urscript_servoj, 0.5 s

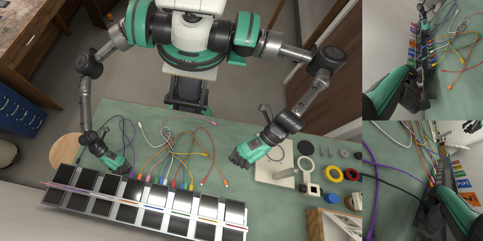R joints 54 52 -59 81 102 -45 -94, 593 -225 28, 51 2 -86, 0 100 3, 17, tips 17 29 106, 15 78 112, 7 43 74, -10 40 66, -21 39 60. L joints 93 84 -81 118 97 -54 -40, 484 281 229, 33 15 -93, -42 91 0, 14, tips 17 -26 106, 17 -68 108, 6 -44 75, -10 -40 66, -21 -39 60. Torso joints 263. Base. Camera 671 89 909, -41 -9 -91, -20 98 0
servoj([0.9338, 0.9141, -1.0292, 1.4111, 1.7815, -0.7778, -1.6469]) # right
rq_move(210) # right
set_thumb([0.017, 0.029, 0.106]) # right
set_index([0.015, 0.078, 0.112]) # right
set_middle([0.007, 0.043, 0.074]) # right
set_ring([-0.010, 0.040, 0.066]) # right
set_little([-0.021, 0.039, 0.060]) # right
servoj([1.6225, 1.4700, -1.4125, 2.0583, 1.6933, -0.9351, -0.6928]) # left
rq_move(217) # left
set_thumb([0.017, -0.026, 0.106]) # left
set_index([0.017, -0.068, 0.108]) # left
set_middle([0.006, -0.044, 0.075]) # left
set_ring([-0.010, -0.040, 0.066]) # left
set_little([-0.021, -0.039, 0.060]) # left
set_torso([0.263])
set_base([0.000, 0.000, 0.0000])

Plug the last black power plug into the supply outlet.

servoj([0.8786, 1.0965, -0.9768, 1.6023, 1.8231, -0.7637, -1.6124]) # right
rq_move(228) # right
set_thumb([0.018, 0.029, 0.106]) # right
set_index([0.017, 0.066, 0.107]) # right
set_middle([0.007, 0.043, 0.075]) # right
set_little([-0.021, 0.039, 0.059]) # right
servoj([1.6230, 1.4704, -1.4121, 2.0597, 1.6927, -0.9357, -0.6914]) # left
rq_move(215) # left
set_index([0.018, -0.068, 0.107]) # left
set_middle([0.006, -0.044, 0.074]) # left
set_little([-0.022, -0.039, 0.059]) # left
set_base([-0.001, 0.000, -0.0011])
